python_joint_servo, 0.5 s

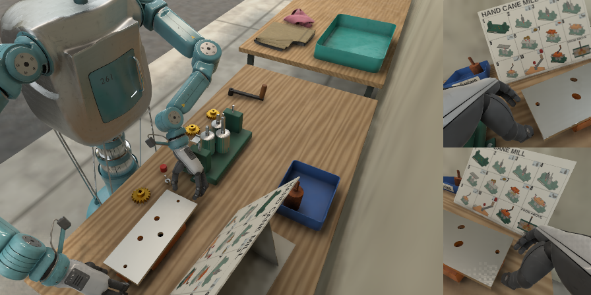R joints 21 72 -31 82 103 -37 -4, 483 -453 43, 0 42 -91, 100 -6 -3, 54, tips 15 13 124, 21 81 125, 4 82 125. L joints 76 1 -102 85 27 -62 117, 481 -140 44, 0 -43 -90, -100 -7 4, 55, tips 16 -12 124, 21 -83 126, 4 -82 125. Torso joints 307. Base. Camera 861 -609 797, -35 63 -69, 87 49 1
right.servo_j([0.366, 1.261, -0.534, 1.438, 1.797, -0.638, -0.069])
right.gripper.move(0.054)
right.move_thumb(0.015, 0.013, 0.124)
right.move_index(0.021, 0.081, 0.125)
right.move_middle(0.004, 0.082, 0.125)
left.servo_j([1.324, 0.018, -1.773, 1.489, 0.474, -1.084, 2.045])
left.gripper.move(0.055)
left.move_thumb(0.016, -0.012, 0.124)
left.move_index(0.021, -0.083, 0.126)
left.move_middle(0.004, -0.082, 0.125)
torso.move(0.307)
base.move(0.000, 0.000, 0.000)

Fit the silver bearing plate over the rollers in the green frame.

right.servo_j([0.365, 1.235, -0.563, 1.461, 1.733, -0.598, -0.015])
right.move_thumb(0.015, 0.012, 0.124)
right.move_index(0.021, 0.082, 0.125)
left.servo_j([1.271, -0.034, -1.761, 1.402, 0.434, -1.063, 2.030])
left.gripper.move(0.053)
left.move_thumb(0.015, -0.013, 0.124)
left.move_index(0.021, -0.081, 0.126)
left.move_middle(0.004, -0.081, 0.125)
